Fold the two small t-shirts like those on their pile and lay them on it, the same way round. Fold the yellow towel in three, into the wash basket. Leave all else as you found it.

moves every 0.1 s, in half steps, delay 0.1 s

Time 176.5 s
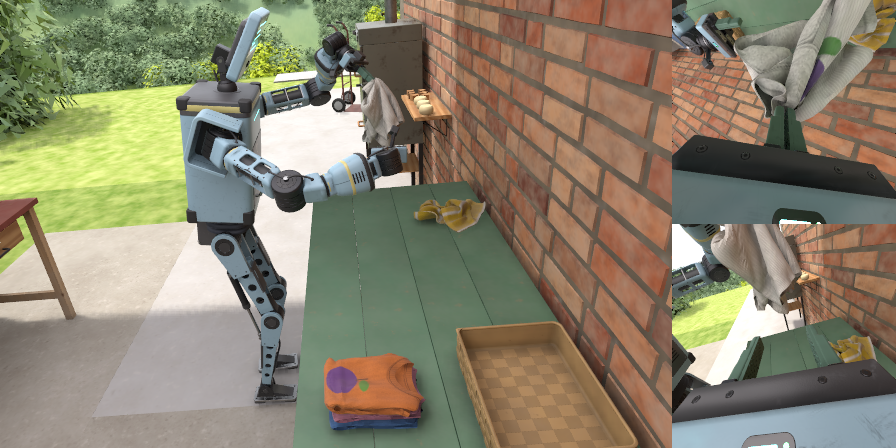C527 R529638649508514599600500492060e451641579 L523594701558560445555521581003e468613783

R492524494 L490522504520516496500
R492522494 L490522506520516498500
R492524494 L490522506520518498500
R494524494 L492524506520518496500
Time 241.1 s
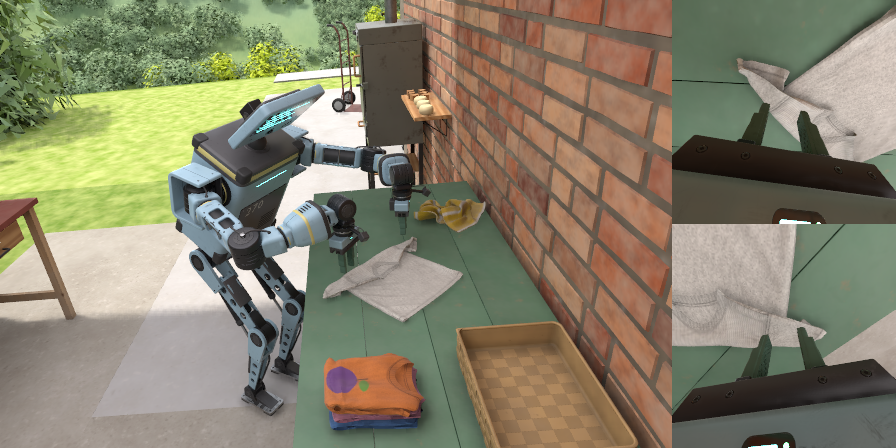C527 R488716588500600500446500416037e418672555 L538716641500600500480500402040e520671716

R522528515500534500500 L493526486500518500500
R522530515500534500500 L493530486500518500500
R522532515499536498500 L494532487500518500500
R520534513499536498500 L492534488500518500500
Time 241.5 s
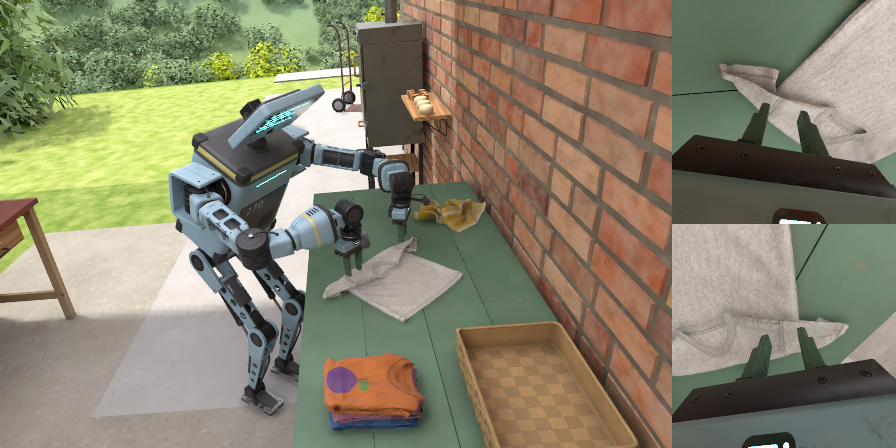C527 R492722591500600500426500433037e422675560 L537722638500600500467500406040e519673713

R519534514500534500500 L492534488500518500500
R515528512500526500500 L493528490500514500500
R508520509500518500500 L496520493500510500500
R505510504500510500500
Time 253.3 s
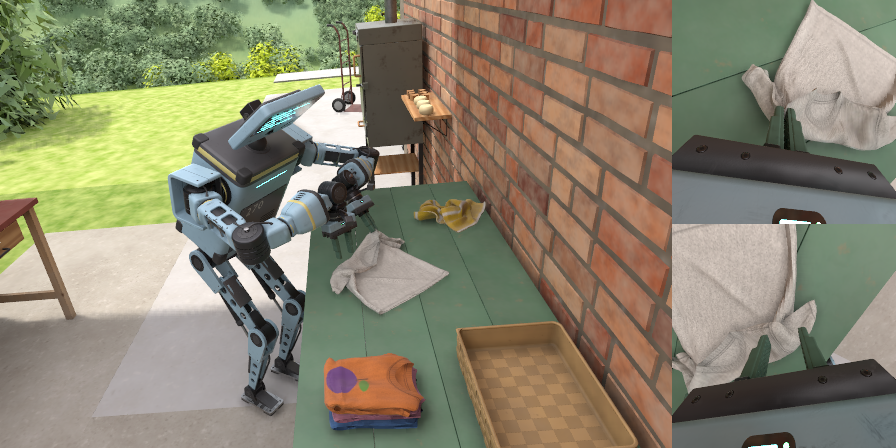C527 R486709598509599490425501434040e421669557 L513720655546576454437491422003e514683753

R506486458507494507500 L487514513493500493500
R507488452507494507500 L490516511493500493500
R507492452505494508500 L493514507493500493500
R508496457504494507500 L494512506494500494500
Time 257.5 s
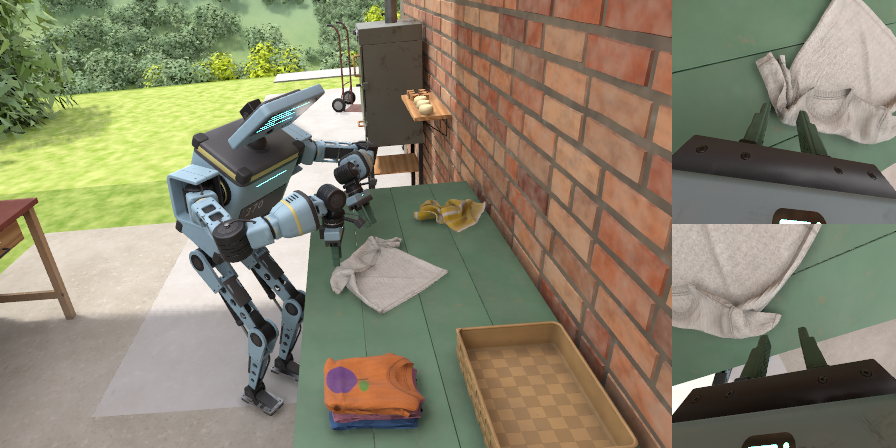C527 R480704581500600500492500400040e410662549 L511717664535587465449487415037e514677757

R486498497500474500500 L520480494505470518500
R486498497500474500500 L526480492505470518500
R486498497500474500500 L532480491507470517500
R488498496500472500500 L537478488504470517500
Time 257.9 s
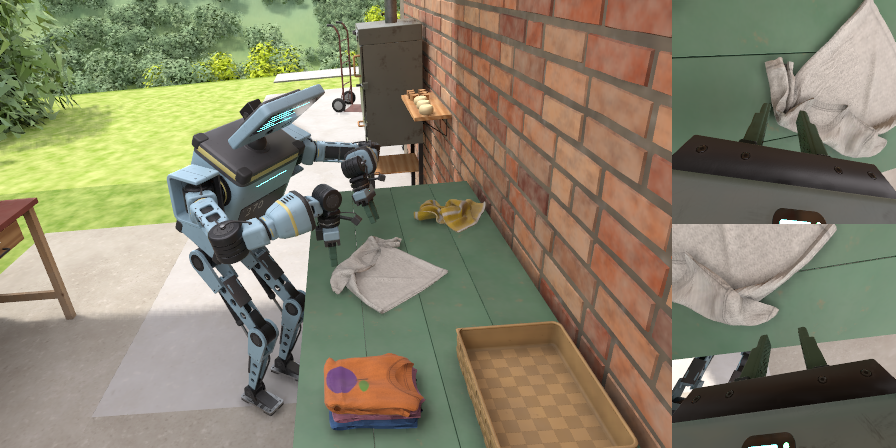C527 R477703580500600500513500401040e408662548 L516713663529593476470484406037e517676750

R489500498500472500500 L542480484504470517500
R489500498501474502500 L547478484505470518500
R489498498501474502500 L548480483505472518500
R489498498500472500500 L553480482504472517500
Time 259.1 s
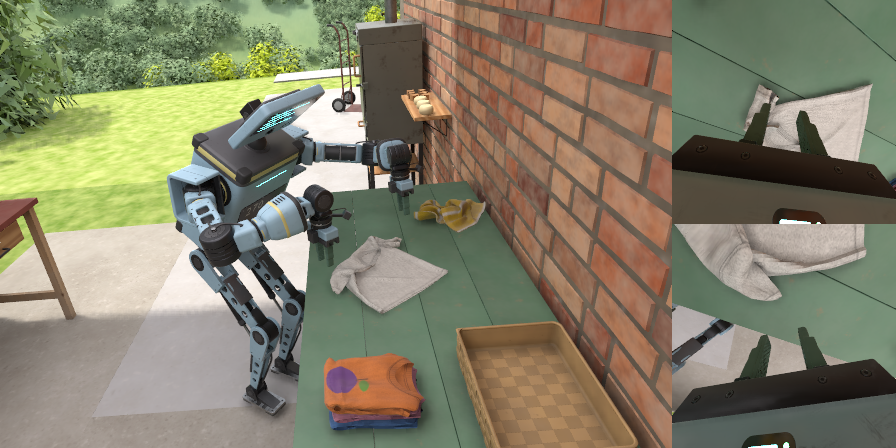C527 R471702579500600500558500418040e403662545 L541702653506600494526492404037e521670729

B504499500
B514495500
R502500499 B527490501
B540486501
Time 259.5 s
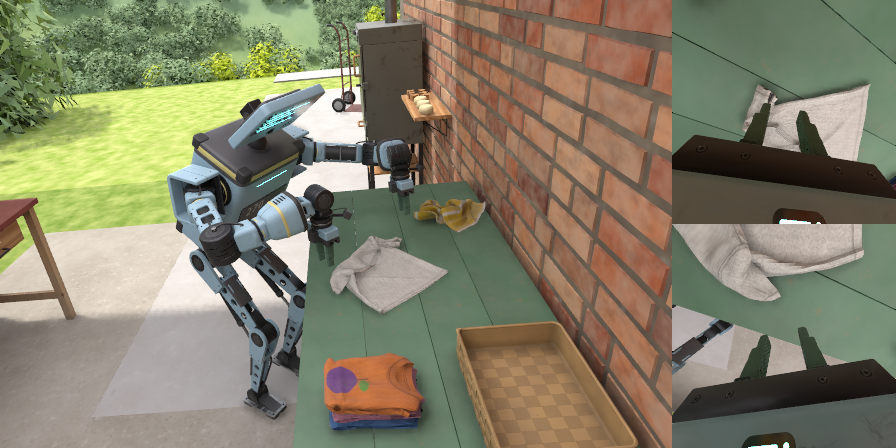C527 R472702578500600500558500418040e404662544 L542702652506600493526492404037e522670727

B550482501
B555480501
B555480501
B549483501
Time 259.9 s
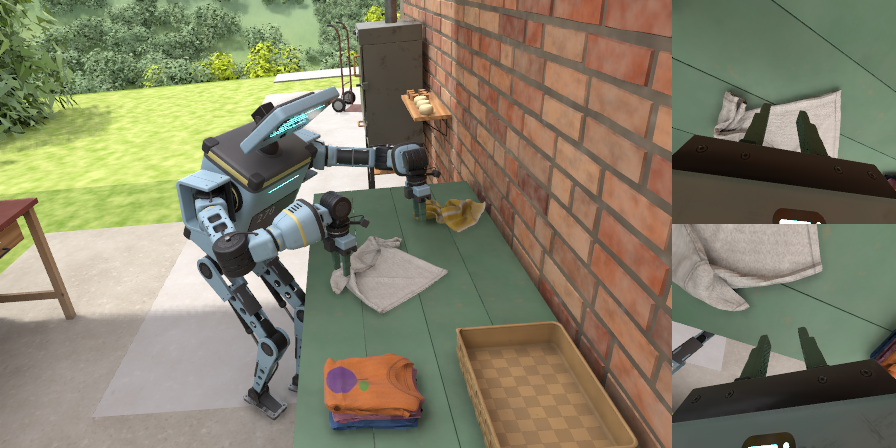C527 R486702560500600500558500418040e418662527 L556702635506600493526492404037e535670710

B541486501
R498498504 L498498504500500500500 B529490500
L498498504e501492502 B515494500
hold
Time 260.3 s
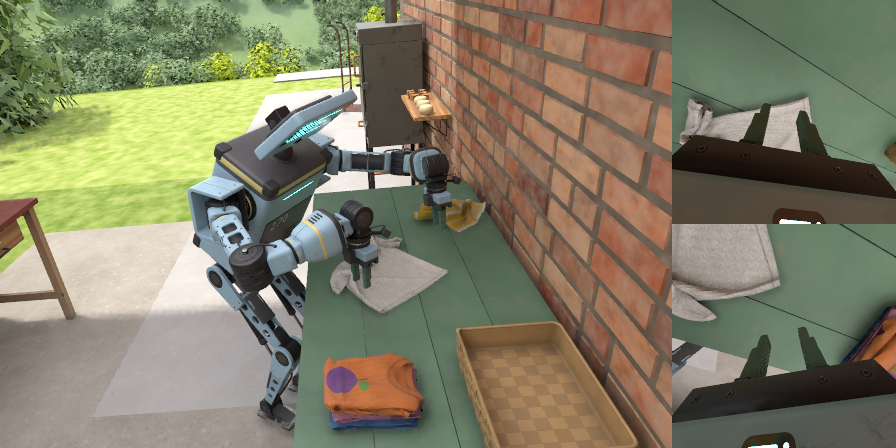C527 R498703545500600500558501419040e430662511 L568703619506600494526493404037e547670695

hold
hold
hold
hold
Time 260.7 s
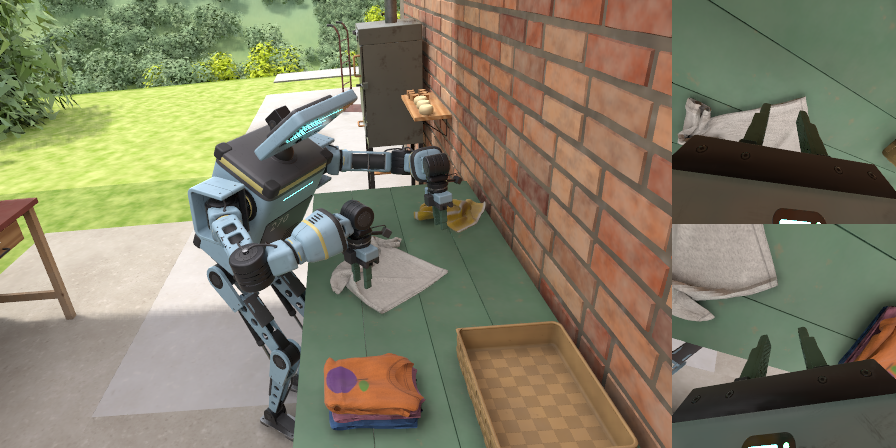C527 R498702545500600500558500419040e430662511 L568702619506600494526492404037e547668695

hold
hold
R506506513 L496506491501494502500
R515512526500498500500 L493512478501488502500
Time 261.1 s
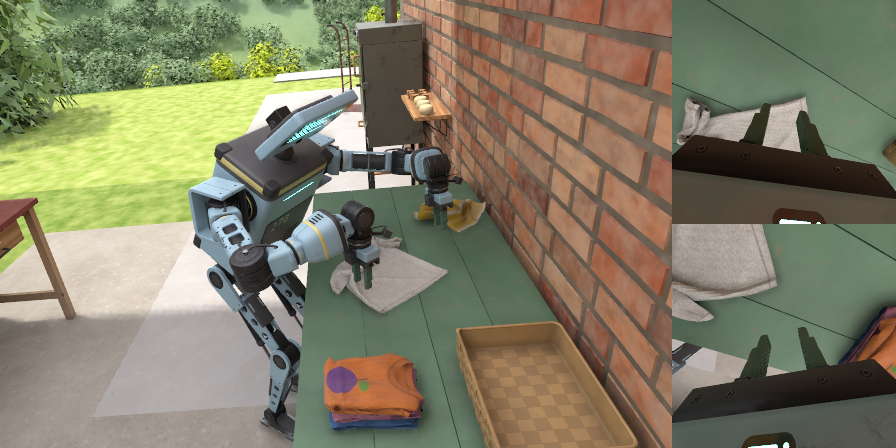C527 R498702544500600500558500419040e430662511 L568702619506600494526492404037e548669695

R522522541500494500500 L489522469502484503500
R524528549500494500497 L488528463503478505500
R526534548500494500500 L488534463503476505500
R524538541500494500500 L488536467503476505500
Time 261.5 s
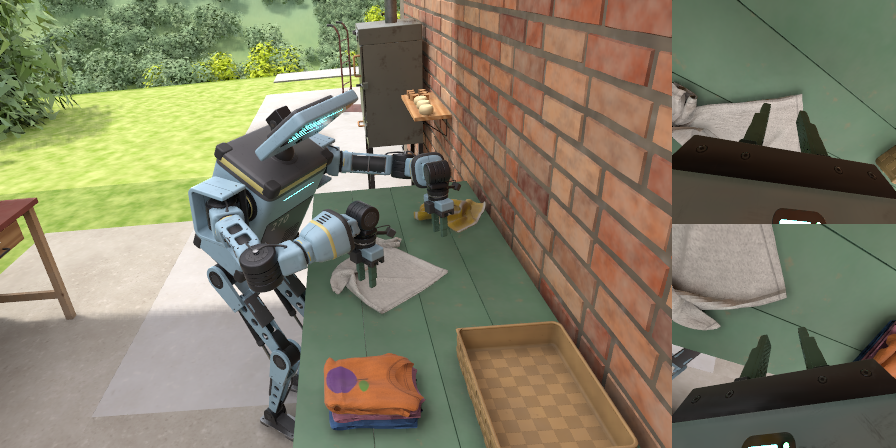C527 R502707552500600500560500420037e436664514 L566707613504600496538495408037e547671688

R520540530500494500500 L490540473505476504500
R516540521499494498500 L491542479504476502500
R512544511 L493544485502480503500
R510548505500498500500 L495546492499484503500
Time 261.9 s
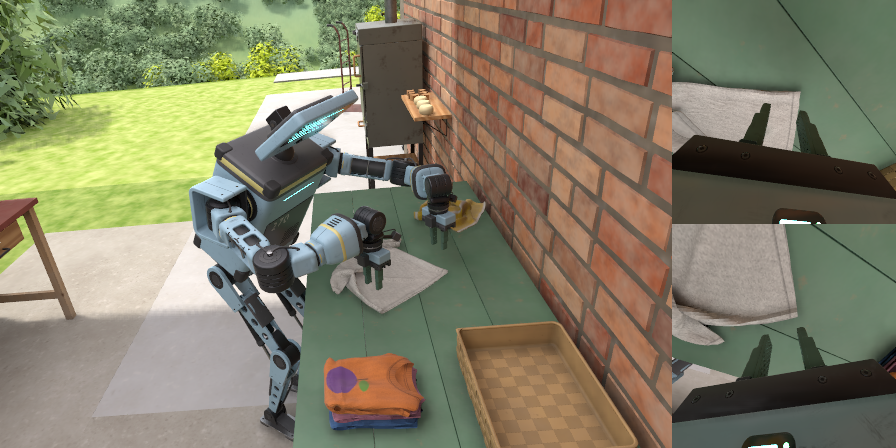C527 R507715559500600500564500423037e442668518 L564715607501600500554499416037e546674681

R510552501 L494554494500488500500
R507556500 L495554496500490500500
R504548500 L498546497500492500500
R502534499 L499534498500494500500
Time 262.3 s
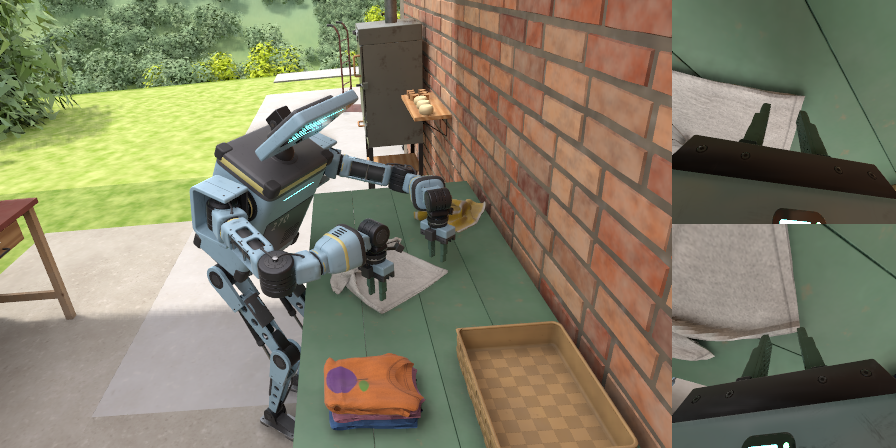C527 R509726560500600500565500424037e443674519 L563726605500600500562500422037e544680680

R502518499 L499520498
L500506500
hold
hold
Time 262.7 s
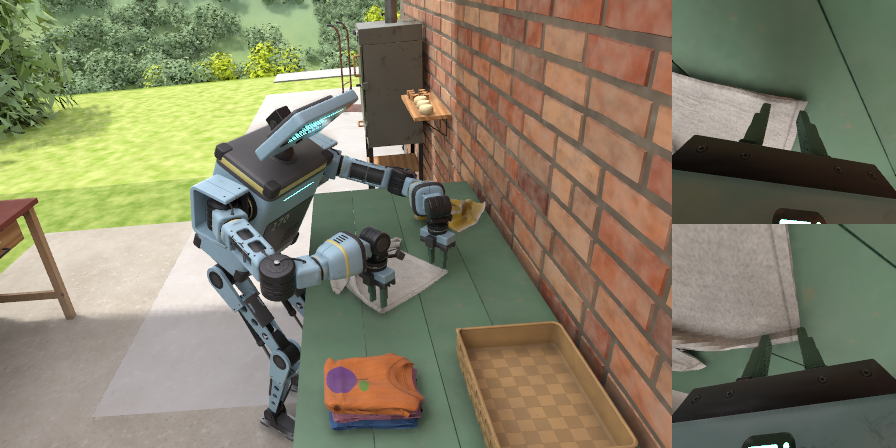C527 R509731560500600500565500424037e443676520 L562731605500600500564500423037e543682679

hold
R498504501 L500506500
R498510501 L500514500
R498514501 L501516502
R498512501 L501516502
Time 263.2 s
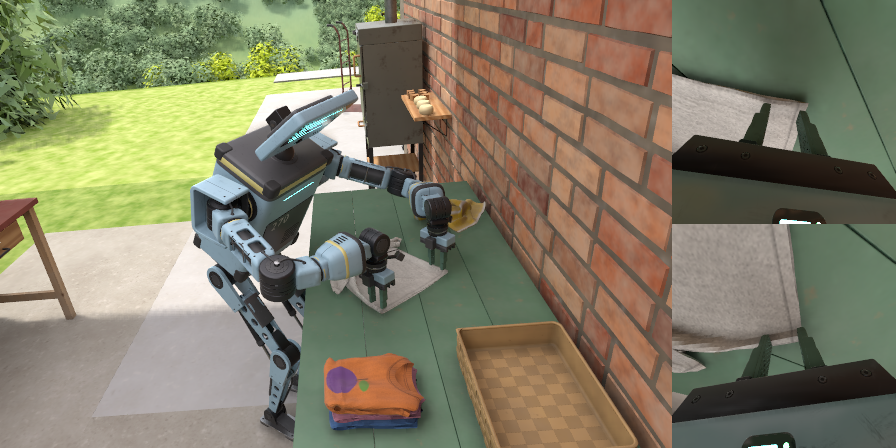C527 R509732560500600500564500424037e443677520 L562733605500600500564500423037e543683680

R498512501 L500516500499500498500
R498512501 L500514500
R498508501 L500508500
hold
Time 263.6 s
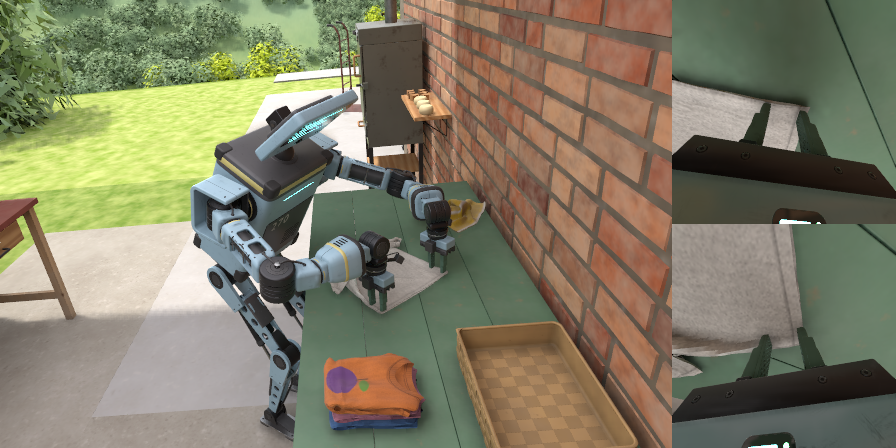C527 R508735560500600500564500424037e443678520 L562736605500600500564500423037e543685680

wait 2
R500502500 L500502500
R500506500 L500504500
R500508500 L500508500
R500508500 L500508500
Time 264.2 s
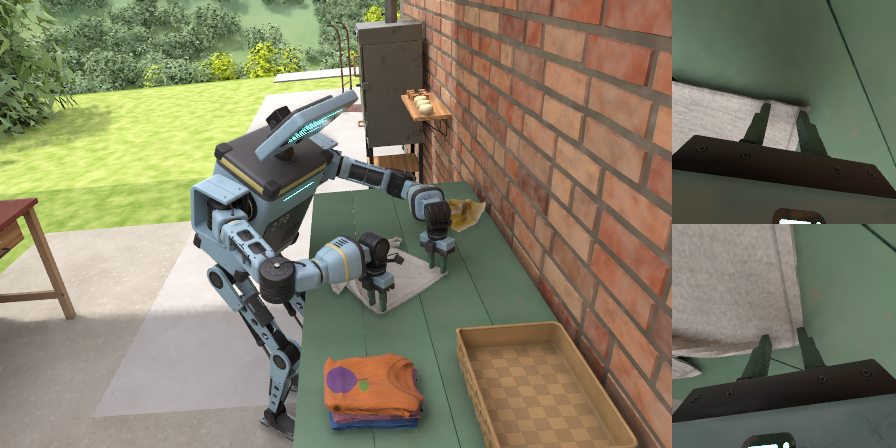C527 R508736560500600500564500424037e442678520 L562736605500600500564499423037e543685680

R500508500 L500508500
R500508500 L500508500
R500510500 L500510500
hold
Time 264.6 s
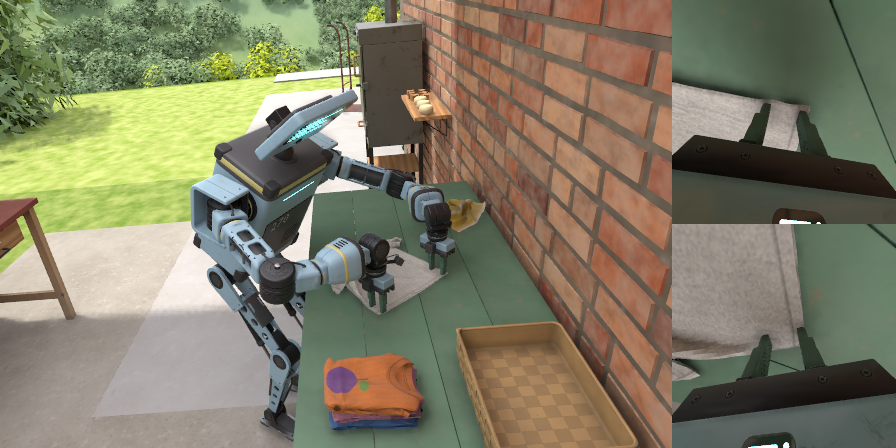C527 R508736560500600500564500424037e442679520 L562737605501600500564499423037e542685680

R500508500
L500508500
R500508500500500500494 L500508500501500502493
R498508501 L498508501
L498508501500500500500
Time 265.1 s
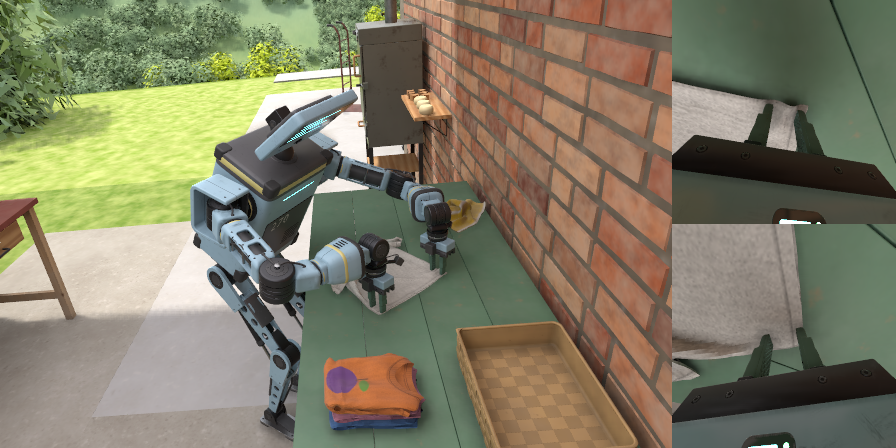C527 R508736560500600500565500424031e442679520 L562737605500600500564500423031e542685680

hold
R500508500500500500497 L499508503500500500497
R498508501
L499508503
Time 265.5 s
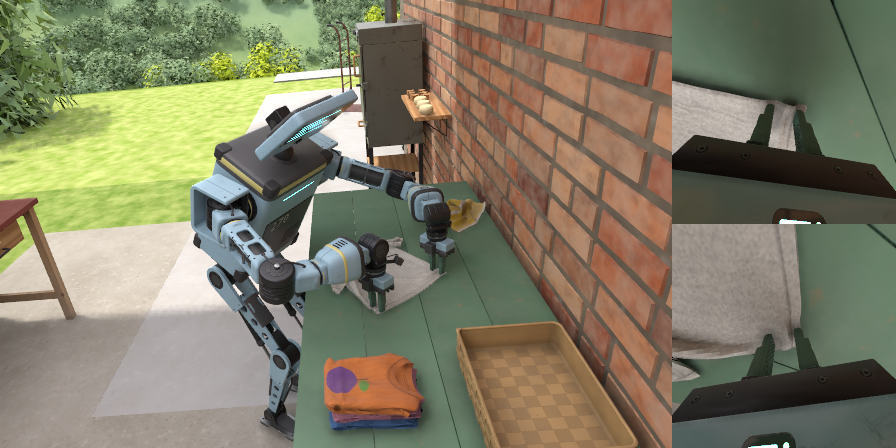C527 R508736560501600500565499424028e442679520 L562737605501600499564499423027e542686680

hold
R497508499501500502495 L499508503501500502496
hold
L498508501
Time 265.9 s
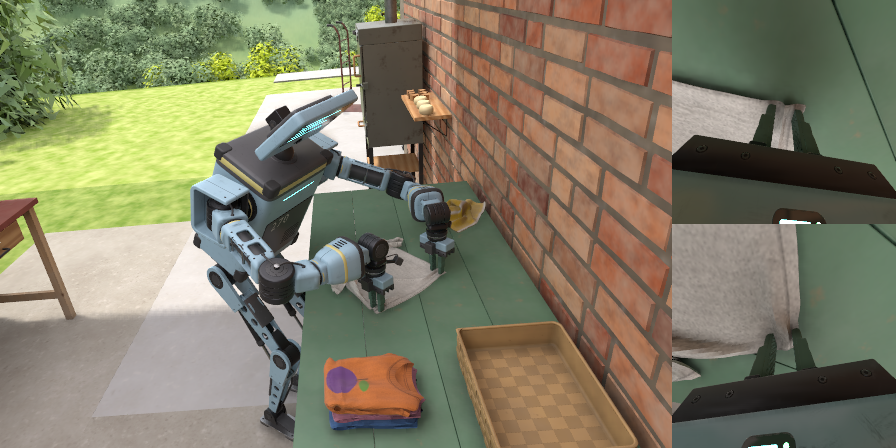C527 R508736561501600500565500424023e442679520 L562737605500600499564499423024e542686681

hold
R498510501500500500496 L499510503502500499495
hold
R498508501 L499508503
hold
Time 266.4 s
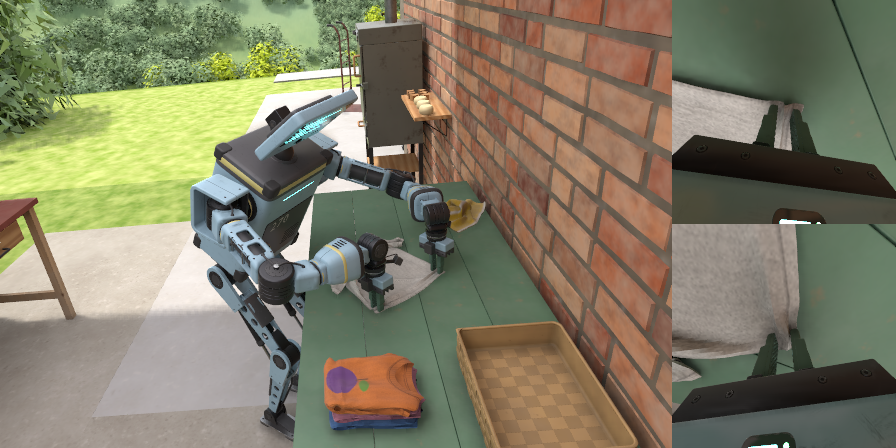C527 R508736561501600500565499424019e442679520 L562737606501600499564499423019e542686681

R497508499499500503496 L499508503501500502496
R496510500
L499508503
R498508501
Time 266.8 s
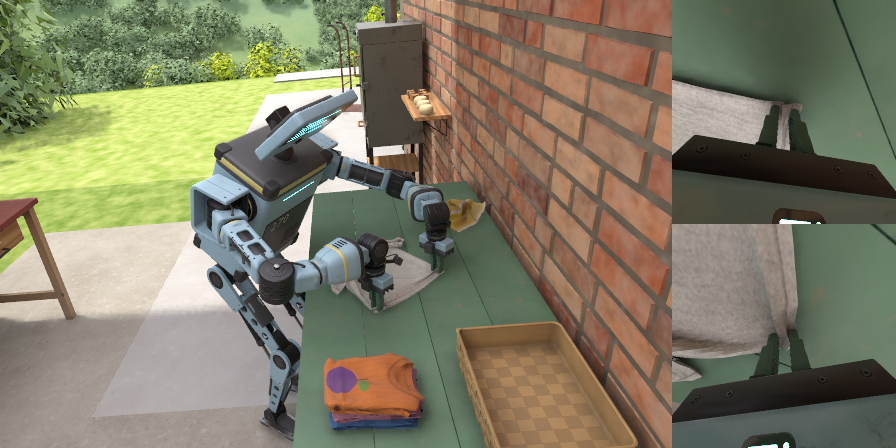C527 R508736561501600500565499424015e442679520 L562737606500600499564499423015e542686681

R498508501501500502495 L499510503500500500496
R497510502 L498508504
hold
R497508499 L498510501503500501500
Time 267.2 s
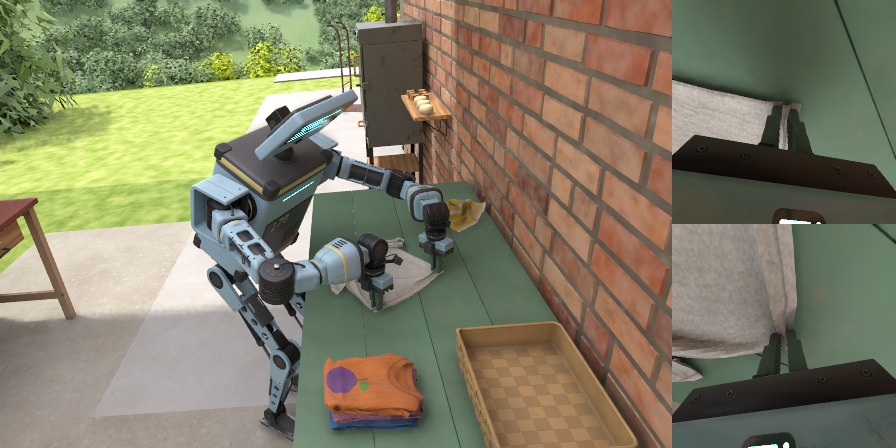C527 R508736561501600500565500424011e442679520 L562737606501600499564499423011e543686681

R496508500500500500497 L498508501503500501497
hold
R498510501501500502503 L499508503
hold
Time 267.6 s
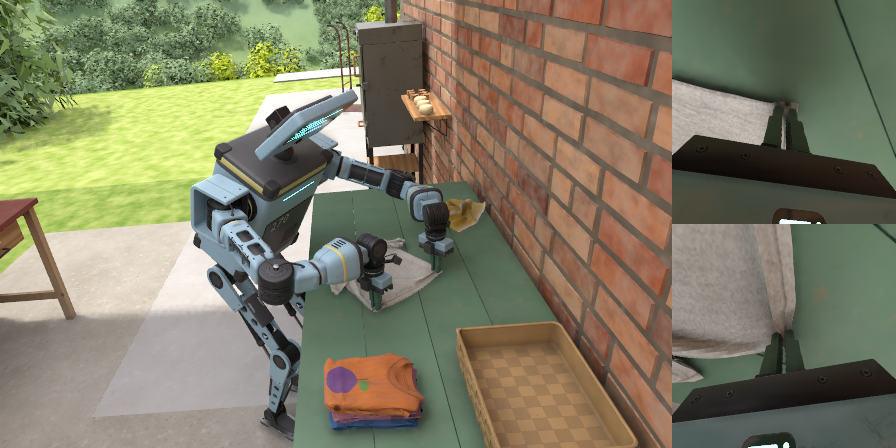C527 R507736561501600500565499424006e442679520 L561737606501600499564499423007e543686681

R498508501499500503497 L498510501501500502497
L497508502
R497510499 L498508504501500502503
R497510499500500500503
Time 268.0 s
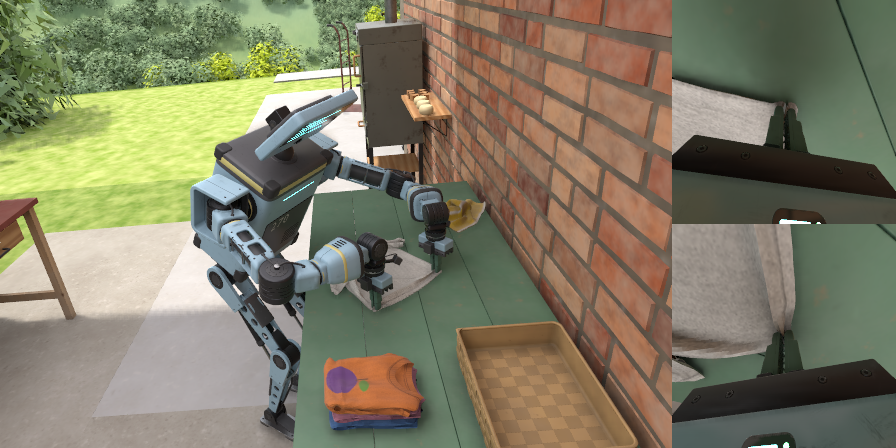C527 R507736561500600500565500424004e442679520 L561737606500600499564499423004e543686681

R497508499500500500495
L499510503
R498508501501502502500
R498510501
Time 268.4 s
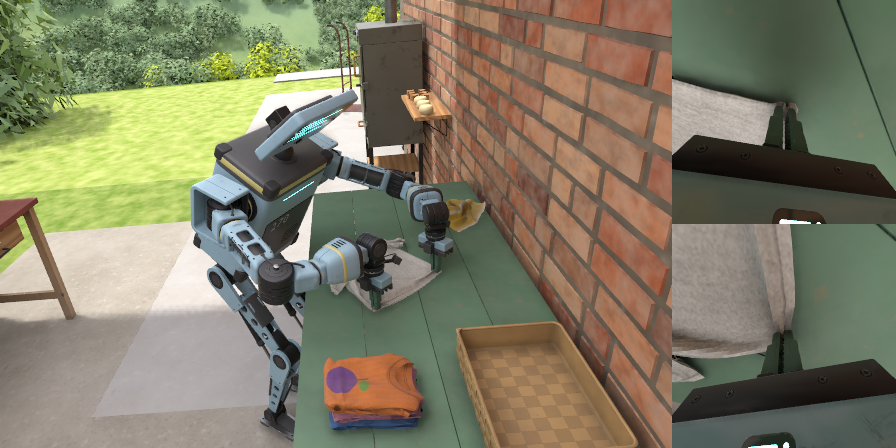C527 R507736561501600500565499424003e442679520 L561737606500600499564499424005e543686682

L499508503
hold
R498508501
hold
hold
L499510503
hold
R498510501 L499508503
hold
hold
R498508501
L498510501
hold
L499508503
hold
R498510501
hold
R497508499
L498510501
hold
R498510501
L499508503
hold
R498508501
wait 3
L498510501
hold
hold
R498510501 L499508503
hold
hold
R497508499
L498510501
hold
hold
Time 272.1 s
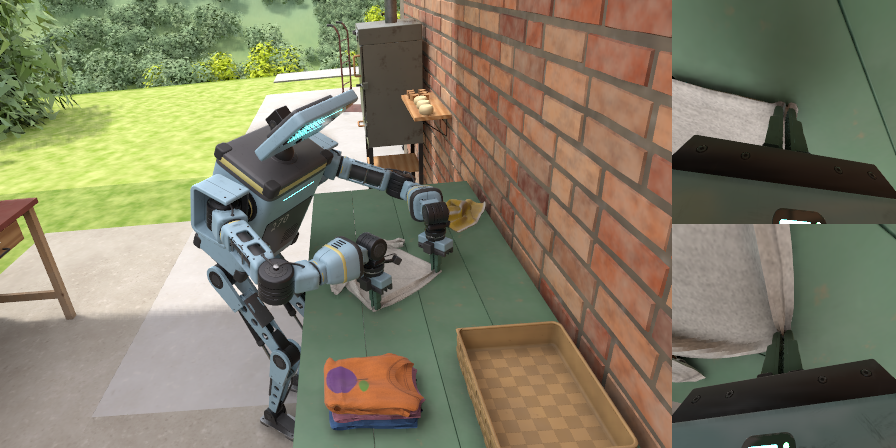C527 R507736562501600500564499423003e442679520 L561737606500600499564499424005e543686682

R498510501 L499508503
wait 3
R498508501 L498510501
hold
hold
L498508501
hold
hold
R497510499
hold
R498508501
hold
L499510503
hold
hold
R498492501498500501500 L498490504500500500500
R498472501497500499500 L498468504499500498500
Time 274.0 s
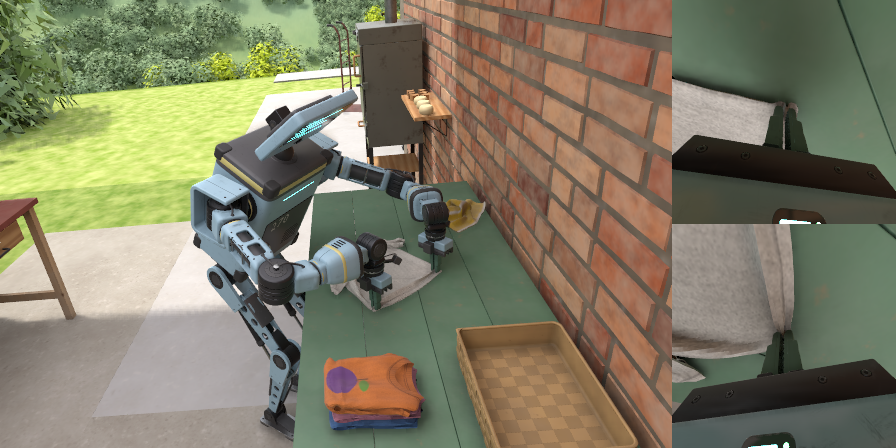C527 R507736562501600500564499423003e442679520 L561737607500600499564499424005e543686682

R499450503496498498500 L498444504497500495500
R498436501495498496500 L496430505496500493500
R498430501493500493500 L495426503494500494500
R500428500490500492500 L497426502491498494500
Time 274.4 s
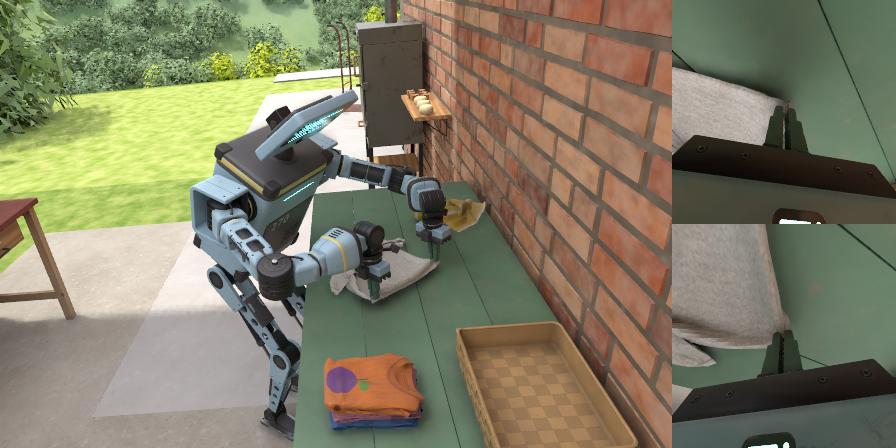C527 R507725562503600497565495424003e442675519 L560725607504600497564495424005e544683684

R503428498488498489500 L498428501488498489500
R504428495484496486500 L499426498486496485500
R503428491484496486500 L498426497484496486500
R505426490484496486500 L498426497483496485500
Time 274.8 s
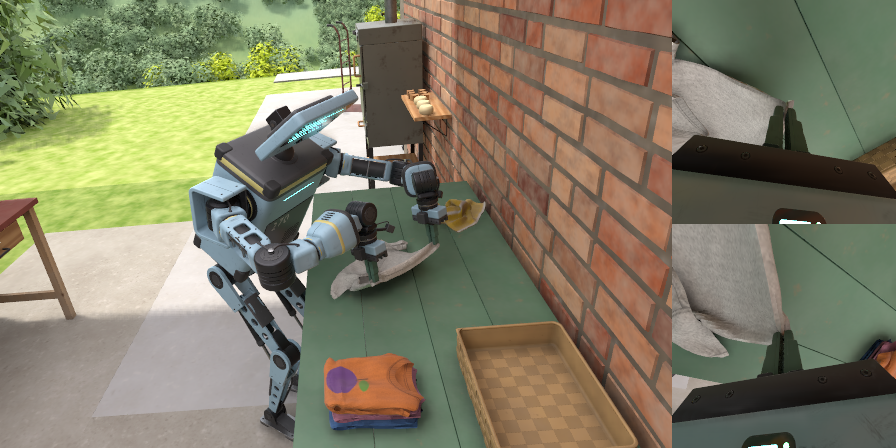C527 R507709561512598487565482426003e443667518 L560709607513598487565482426005e546677688

R506426487483496485500 L500428496483496485495e506472517
R506426487481494486500e496438498 L500428496483496485500e506470513
R507426486481496486500e492426498 L498428494483496485500e504476507
R509426485483496485500e492438498 L498428494483496485500e503478505
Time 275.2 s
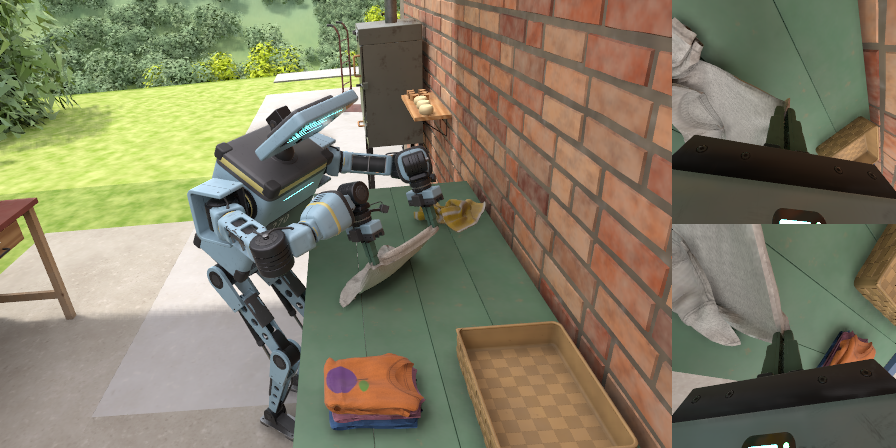C527 R508693558524594475565466432003e443656517 L560693606525594475564465431003e547671691

R506428484483496485500e488448500 L498430494484496486500e504472507
R506426484483496485500e485436503 L500428493483496485500e503472505
R507426486483498485500e486440504 L500428493483498485500
R507426488483498485500e490452507 L502426492483500485500
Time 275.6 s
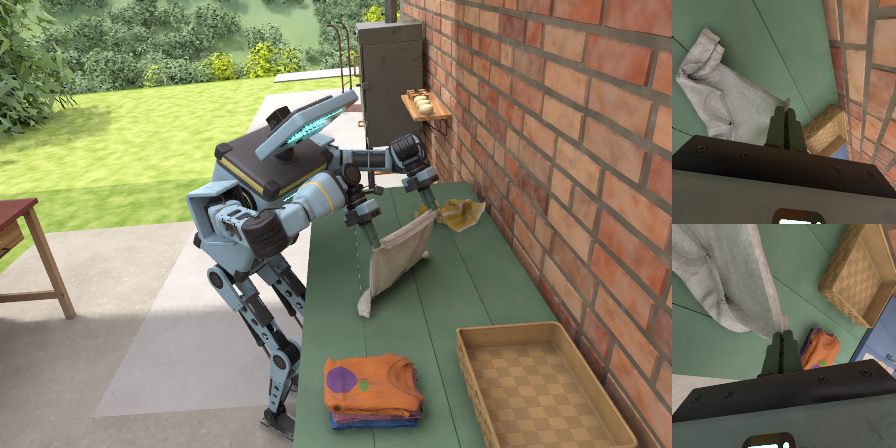C527 R510680555534588466562452438003e440642517 L559679605534588466562452438003e548666692

R507428488482500483500e487454506 L503428491483500485500
R508426487484500482500e482444509 L503428491484500482500
R508426487485500484500e480446510 L505428490484500482500
R506426487483500485500e485456510 L505426490482500483500
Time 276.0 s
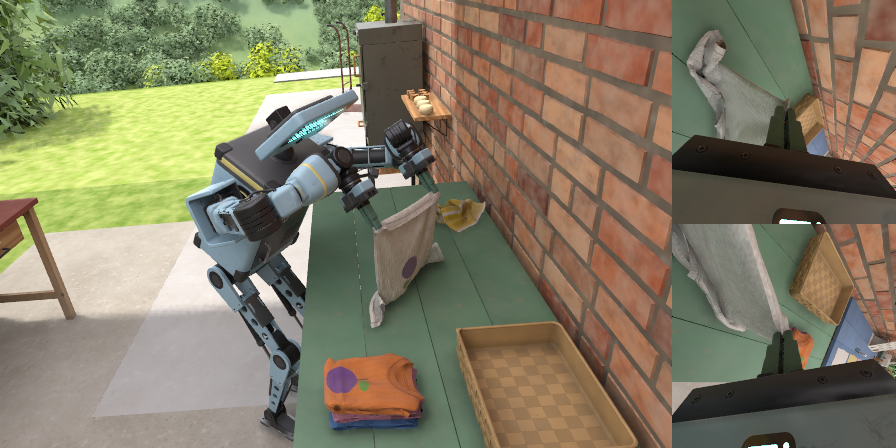C527 R512661552545577455555436446003e437631519 L560661603546577455554436445003e548660692

R507428488482500483500 L508428487483500485500
R508428487484500482500 L507428486485500484500
R508428487484500482500 L509428485484500482500
R507426486483500485500 L510426486482500483500
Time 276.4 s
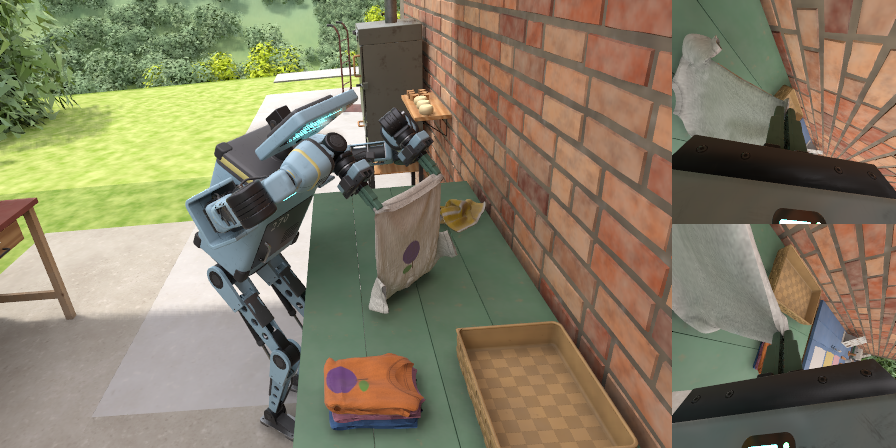C527 R513646550554565446546424454003e434623521 L562646600554565447546424454003e548655691

R508426487483500485500 L512428485482500483500
R508430487485500484500 L512430485485500484500
R507444488486500485500 L510442486487500487500
R503458491489500490500 L506458491489500490500
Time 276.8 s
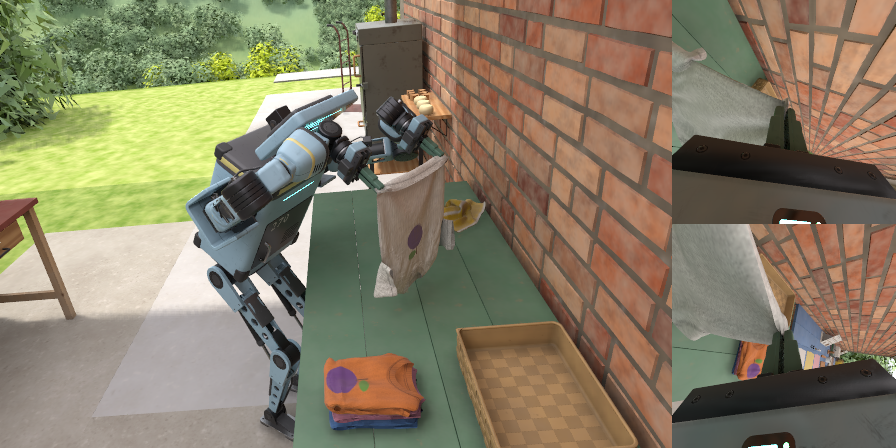C527 R515630547561552440537414464003e432618523 L564630597561551439536414463003e548650689

R502478496494500494500 L504480495
L502494499
hold
hold
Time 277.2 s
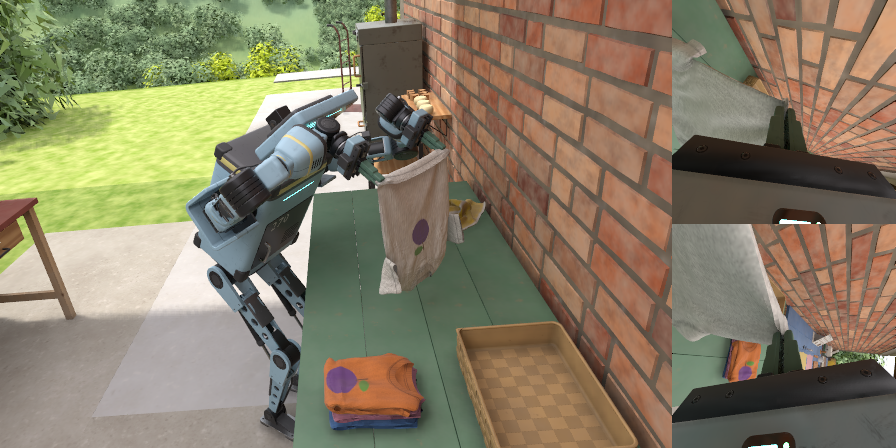C527 R515626546563547438534412467003e431616523 L565626596562547438534412467003e548649688

hold
hold
hold
hold
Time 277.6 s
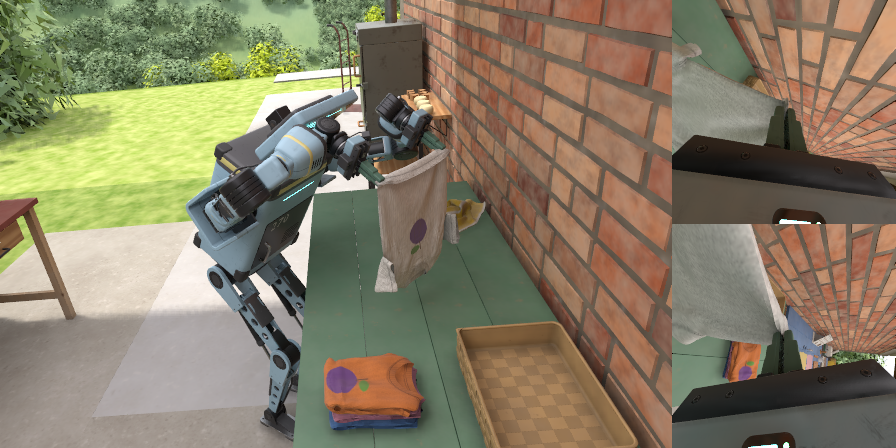C527 R515626546563547438534412467003e431616523 L565626596562547438534412467003e548649688

hold
E500499
E500484
E500458
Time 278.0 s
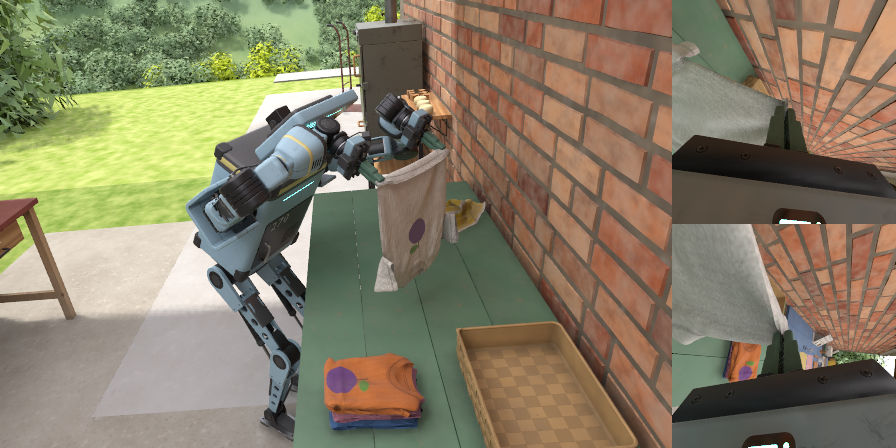C527 R515626546562547438534412467003e431616523 L565626596562547438534412466003e548649688

E500432
E500424
E500439
hold
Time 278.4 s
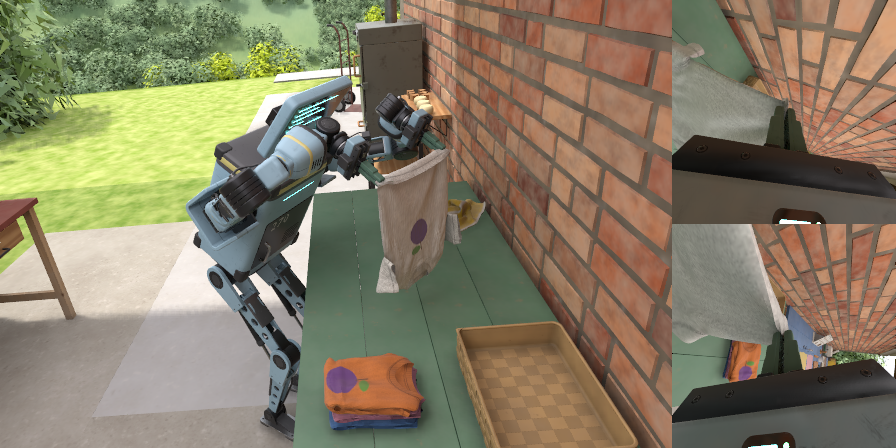C527 R515627546562547438534412467003e431616523 L565626596562547438534412466003e548649688

hold
hold
hold
hold
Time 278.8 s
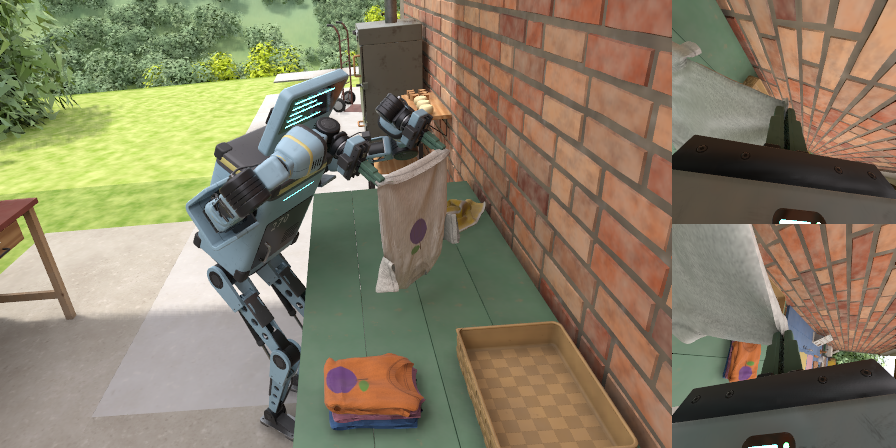C527 R515626546562547438534412467003e431616523 L565626596562547438534412466003e548649688

hold
hold
hold
hold
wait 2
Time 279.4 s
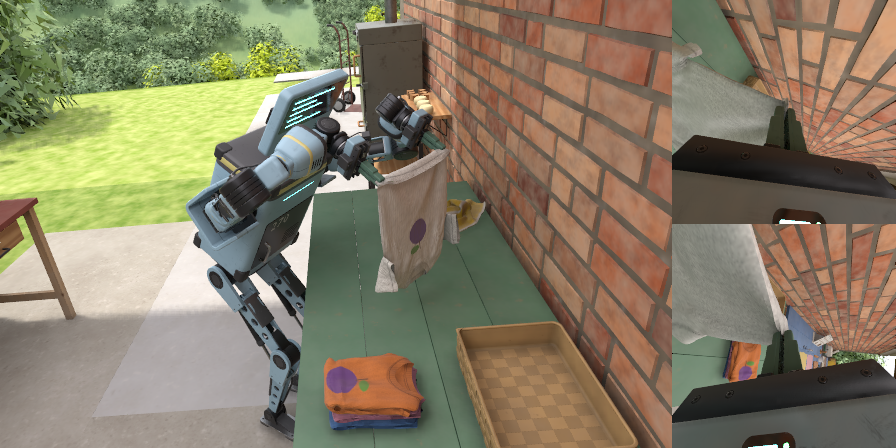C527 R515626546562547438534412467003e431616523 L565626596562547438534412466003e548649688

hold
hold
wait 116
B498500500
B491501499
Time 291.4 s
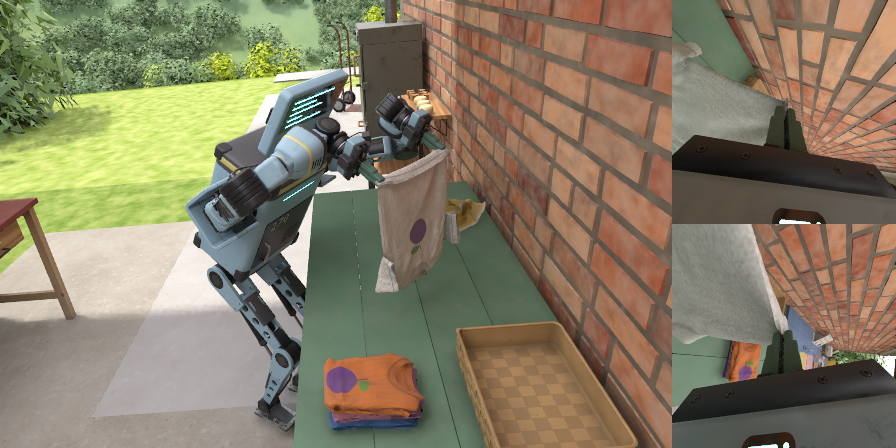C527 R515626546562547438534412467003e431616523 L565626596562547438534412466003e548649688

B480503498
B468505498
B458506497
B449508496
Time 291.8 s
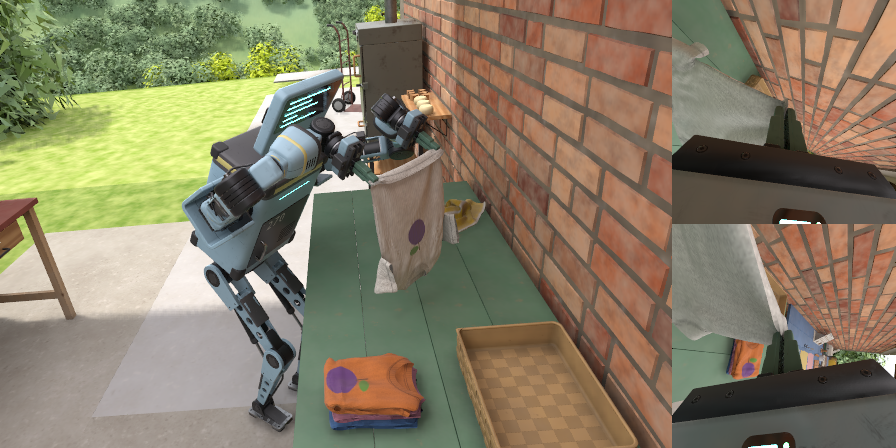C527 R510627550562547438534412467003e425616528 L560627600562548438534412466003e542649692

B442509496
B438509495
B436509495
B435510495
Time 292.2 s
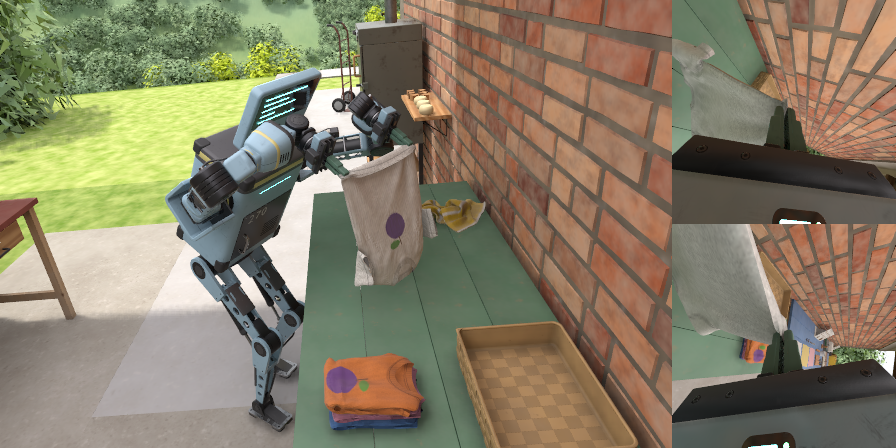C527 R490627566561547437533412466003e405616544 L540626615561548437533412466003e524649707

B437510495
B441509495
B447508496
B455506497
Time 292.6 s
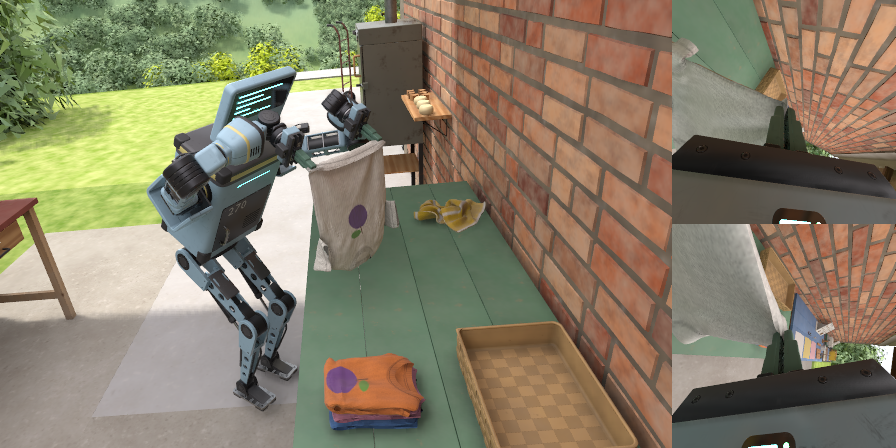C527 R467626583561547436533412466003e383616563 L518626632560547436532412466003e504649724

B465505497
B476503498
B487502499
hold
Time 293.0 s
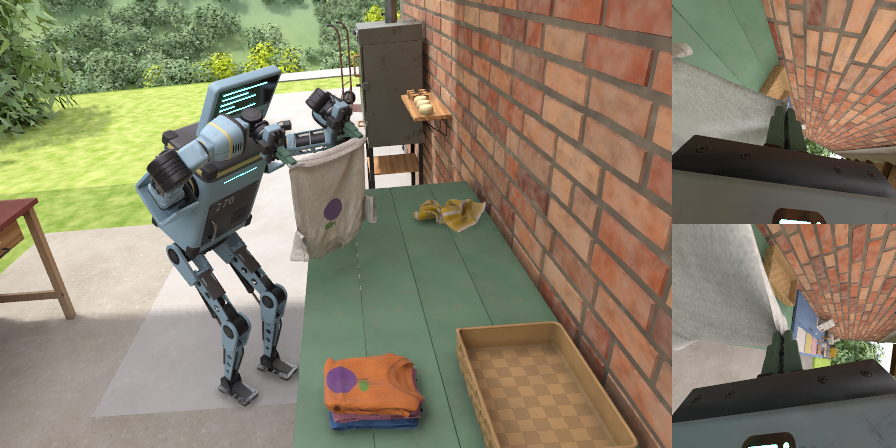C527 R454626594560547435532412466003e369616574 L505626642560547435532412465003e492649733

hold
hold
hold
hold
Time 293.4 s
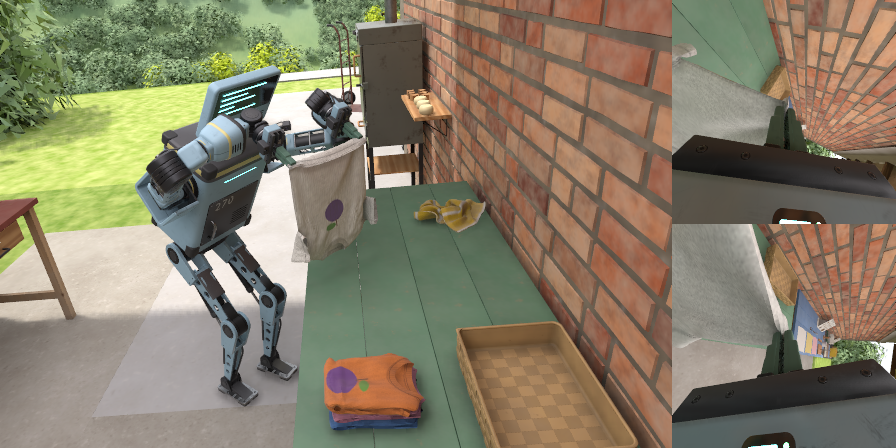C527 R454627593560547435532412466003e369616574 L506627641560548435532412465003e492649734

hold
hold
hold
hold
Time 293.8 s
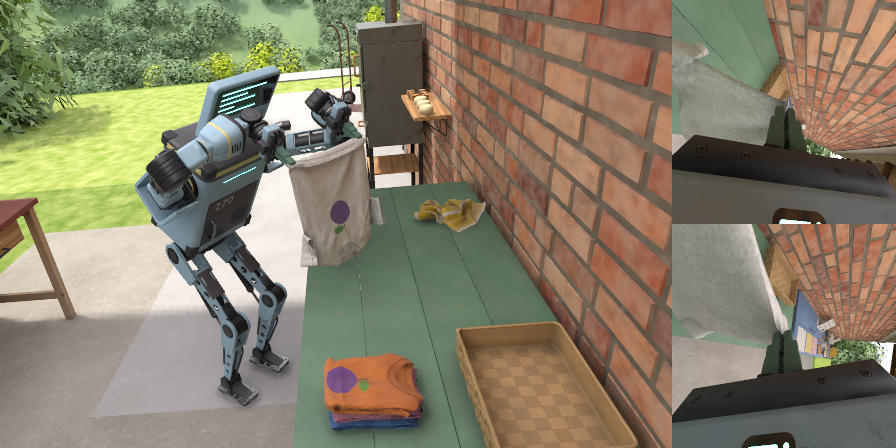C527 R454627594560547435532412466003e369616574 L505626642560547435532412465003e492649734

hold
hold
hold
hold
